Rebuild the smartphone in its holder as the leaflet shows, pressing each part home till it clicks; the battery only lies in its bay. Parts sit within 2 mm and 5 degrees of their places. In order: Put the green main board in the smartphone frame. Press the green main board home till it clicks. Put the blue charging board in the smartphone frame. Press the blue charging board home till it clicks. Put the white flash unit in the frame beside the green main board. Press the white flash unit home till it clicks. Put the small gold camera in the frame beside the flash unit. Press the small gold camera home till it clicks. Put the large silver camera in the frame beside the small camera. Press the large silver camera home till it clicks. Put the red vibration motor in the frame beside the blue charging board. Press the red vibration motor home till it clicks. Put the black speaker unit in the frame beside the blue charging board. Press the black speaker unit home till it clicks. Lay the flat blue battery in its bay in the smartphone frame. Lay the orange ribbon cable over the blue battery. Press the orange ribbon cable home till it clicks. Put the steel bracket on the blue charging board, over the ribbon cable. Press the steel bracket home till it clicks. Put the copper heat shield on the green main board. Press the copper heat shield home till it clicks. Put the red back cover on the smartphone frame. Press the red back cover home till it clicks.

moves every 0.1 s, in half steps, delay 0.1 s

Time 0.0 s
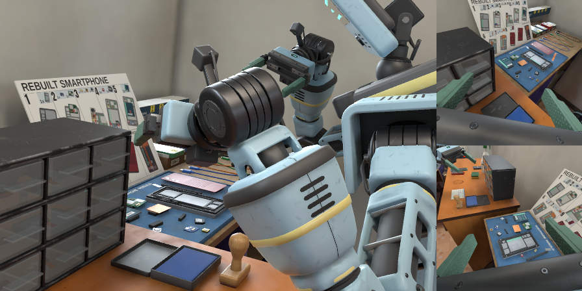C513 R529529552436540434423474559110e577577618 L488543433466543584594512532110e553581376

hold
R500492500e512484516 L500494500
R502476500500500502500e530454535 L502478500e493486506
R502462500e540432543 L502462500500500502500e489474508
R502458500e538428537 L500456500e493466506
R500464500e536438527 L500464500e497466505
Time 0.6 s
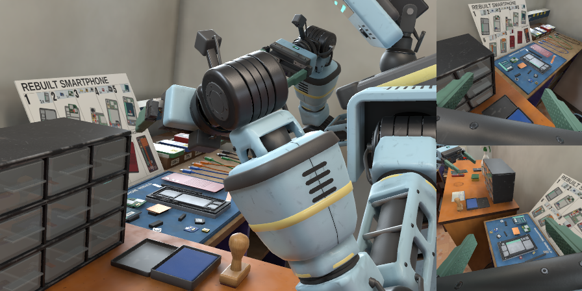C513 R529523552436540435424473559110e582568624 L488537433465542584594513532110e552577377

R498480502e531456520 L498480500500500498500e497478505
R498498502500500498500e521480514 L498498500e499494504
hold
L500500500
hold
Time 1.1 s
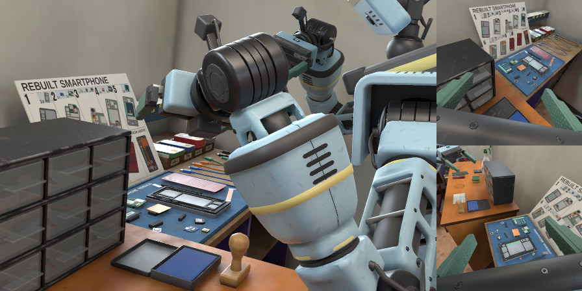C513 R529520552436540434423474559110e589558629 L488534433466542584594512532110e551573378

hold
B499501501
B496506505
B492513512
B488520518
B485525523
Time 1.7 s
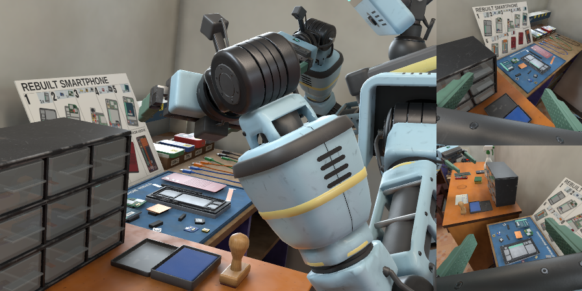C513 R528520547438540433422474557110e587558625 L490533426464543583593512535110e554573374

B482529527
B480532529
B479533530
B479532530
B480530528
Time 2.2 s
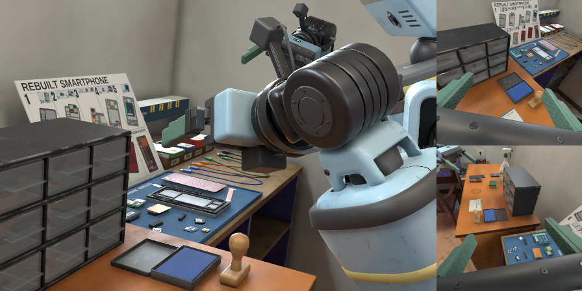C513 R527520513446540426416474547110e575558598 L503534389454542578588512545110e574573344

B483526524
B487521520
B491515515
B495509508
R498500504
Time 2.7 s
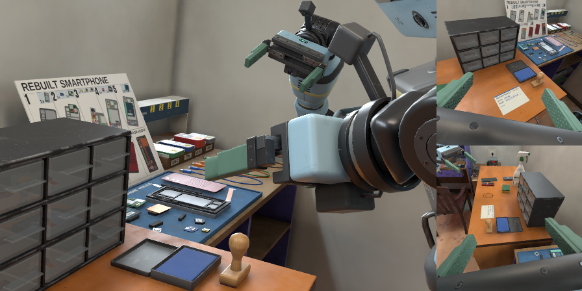C513 R528520495451540423413474542110e571558583 L513534370449542575585512551110e586573330

hold
hold
hold
hold
R486510520500508498500
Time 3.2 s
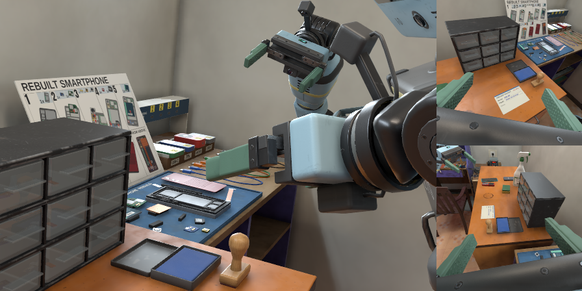C513 R528520495451540423413474542110e571558582 L513533370449542575585512551110e586573329

R468524548498518494500
R458536572496528492500
R454542586498536490500
R460548596498538488500
R466552598498540486500
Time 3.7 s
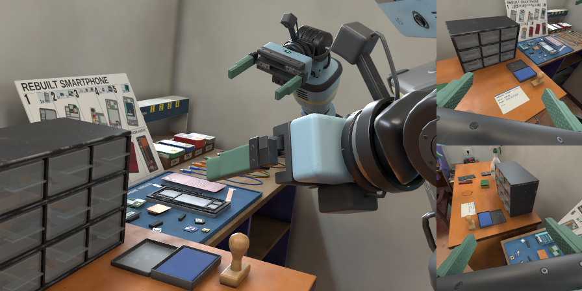C513 R518529515436543437425482564110e584563590 L513533370449542575585512551110e586573329

R476552598496542484500
R486552594498542484500
R498552588498540482500
R508552582498540482500
R516554574498540480500
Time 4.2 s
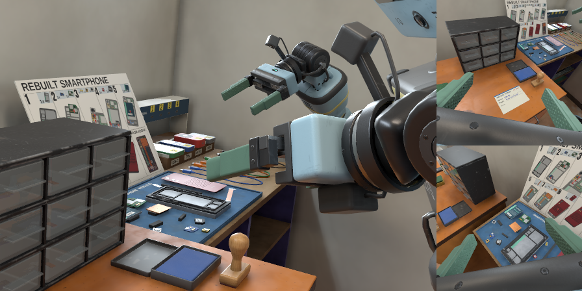C513 R515542537425552460450493586110e598564596 L513533370449542575585512551110e586573329

R522554566498538480500
R522548554498532484500
R520540540500524486500
R512530526500516490500
R506522514500510496500
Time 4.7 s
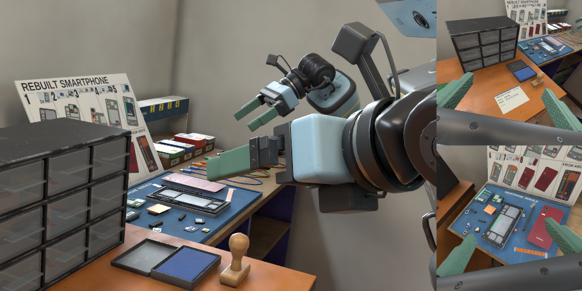C513 R520555552425564482477500597110e613562601 L513533370449542575585512551110e586573329

R504512506
R502504500
hold
hold
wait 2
R486508494500504498460
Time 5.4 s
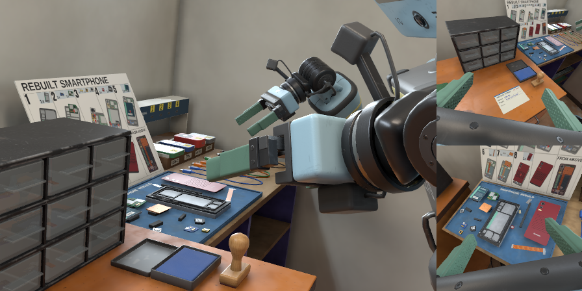C513 R520557553425564484479500598110e614563601 L513533370449542575585512551110e586573329

R468518486500508498460
R452528476500512498460
R440536470500516500463
R428542464500518500500
R422546462500520498500
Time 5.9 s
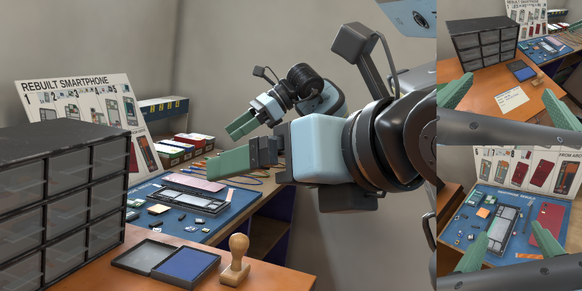C513 R509564548424565492489500599054e597571592 L513533370449542575585512551110e586573329

R420546460500522498500
R418548458500522498500
R418548458500522500500
R420550460500522500500
R420550460500522498500e440506436
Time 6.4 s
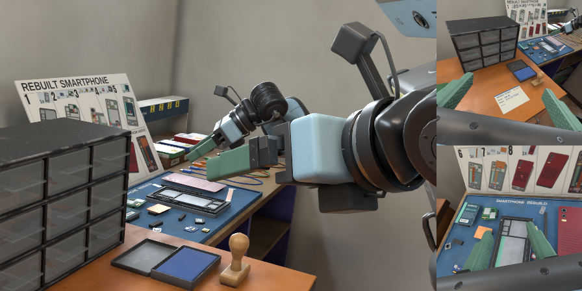C513 R486577536425566507509500600053e577579574 L513533370449542575585512551110e586573329

R420550460500522498500e438482450
R424548464500520500500e438462462
R430546466500520500500e444458466
R442540474498516500500e452462466
R456534480498512500500e466474470
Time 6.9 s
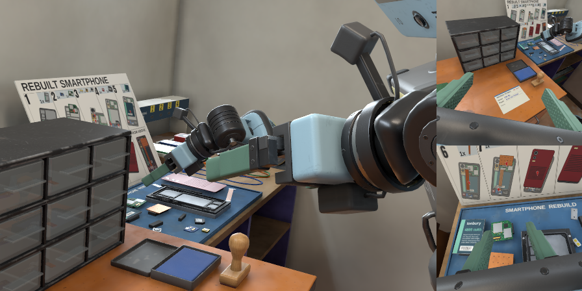C513 R468589527429567520527500596053e563573564 L513533370449542575585512551110e586573329

R474524490e480482484
R488516496500502500500e490490496
Re496494500
hold
hold
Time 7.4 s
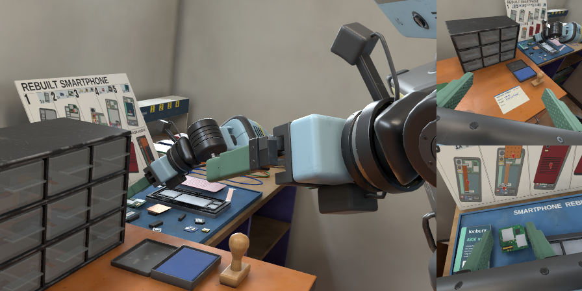C513 R461595524430567524532500595053e558568560 L513533370449542575585512551110e586573329

hold
hold
hold
R500514502e502496506
R500528504500498500500e502490512
R500524504e500490512
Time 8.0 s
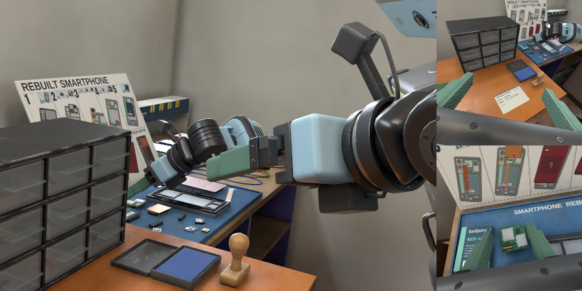C513 R461596524430567524532500595053e558568560 L513533370449542575585512551110e586573329

R500512502e498490508
hold
hold
hold
R500502500500500500488
